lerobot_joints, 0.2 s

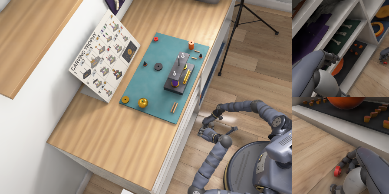R joints 29 39 -63 45 138 -43 -61, 481 -258 14, -24 55 -80, 91 40 0, 29, tips 15 15 124, 15 75 125, 6 44 74, -10 40 63, -21 39 59. L joints 88 17 -70 119 62 -98 70, 429 -46 502, 0 0 -100, -91 42 0, 96, tips 15 12 123, 21 -106 124, 4 -106 125, -13 -107 122, -28 -104 102. Torso joints 103. Base. Camera 371 502 2114, 30 -36 -88, -90 -41 -13
{"right_j1.pos": 29.3, "right_j2.pos": 38.5, "right_j3.pos": -62.6, "right_j4.pos": 45.2, "right_j5.pos": 138.5, "right_j6.pos": -43.4, "right_j7.pos": -61.0, "right_grip.pos": 30, "right_thumb_x.pos": 15.4, "right_thumb_y.pos": 15.0, "right_thumb_z.pos": 124.1, "right_index_x.pos": 15.2, "right_index_y.pos": 74.7, "right_index_z.pos": 125.1, "right_middle_x.pos": 6.5, "right_middle_y.pos": 43.6, "right_middle_z.pos": 73.8, "right_ring_x.pos": -9.8, "right_ring_y.pos": 40.4, "right_ring_z.pos": 63.1, "right_little_x.pos": -21.2, "right_little_y.pos": 38.9, "right_little_z.pos": 58.5, "left_j1.pos": 88.2, "left_j2.pos": 16.7, "left_j3.pos": -69.9, "left_j4.pos": 119.2, "left_j5.pos": 62.0, "left_j6.pos": -97.6, "left_j7.pos": 70.1, "left_grip.pos": 100, "left_thumb_x.pos": 15.1, "left_thumb_y.pos": 12.0, "left_thumb_z.pos": 123.1, "left_index_x.pos": 21.1, "left_index_y.pos": -105.7, "left_index_z.pos": 124.2, "left_middle_x.pos": 4.0, "left_middle_y.pos": -106.2, "left_middle_z.pos": 125.3, "left_ring_x.pos": -12.5, "left_ring_y.pos": -106.9, "left_ring_z.pos": 121.6, "left_little_x.pos": -28.1, "left_little_y.pos": -104.4, "left_little_z.pos": 102.2, "t1.pos": 102.5, "forward.pos": 0.0, "left.pos": 0.0, "turn_left.pos": 0.0}

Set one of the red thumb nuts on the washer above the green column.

{"right_j1.pos": 29.3, "right_j2.pos": 38.5, "right_j3.pos": -62.6, "right_j4.pos": 45.2, "right_j5.pos": 138.5, "right_j6.pos": -43.4, "right_j7.pos": -61.0, "right_grip.pos": 28, "right_thumb_x.pos": 14.3, "right_thumb_y.pos": 16.5, "right_thumb_z.pos": 124.1, "right_index_x.pos": 15.2, "right_index_y.pos": 74.3, "right_index_z.pos": 125.0, "right_middle_x.pos": 6.5, "right_middle_y.pos": 43.6, "right_middle_z.pos": 74.1, "right_ring_x.pos": -9.9, "right_ring_y.pos": 40.4, "right_ring_z.pos": 65.5, "right_little_x.pos": -20.7, "right_little_y.pos": 39.2, "right_little_z.pos": 59.3, "left_j1.pos": 88.2, "left_j2.pos": 16.7, "left_j3.pos": -69.9, "left_j4.pos": 119.2, "left_j5.pos": 62.0, "left_j6.pos": -97.6, "left_j7.pos": 70.1, "left_grip.pos": 100, "left_thumb_x.pos": 15.1, "left_thumb_y.pos": 12.0, "left_thumb_z.pos": 123.1, "left_index_x.pos": 21.1, "left_index_y.pos": -105.7, "left_index_z.pos": 124.2, "left_middle_x.pos": 4.0, "left_middle_y.pos": -106.2, "left_middle_z.pos": 125.3, "left_ring_x.pos": -12.5, "left_ring_y.pos": -106.9, "left_ring_z.pos": 121.6, "left_little_x.pos": -28.1, "left_little_y.pos": -104.4, "left_little_z.pos": 102.2, "t1.pos": 102.5, "forward.pos": 0.0, "left.pos": 0.0, "turn_left.pos": 0.0}
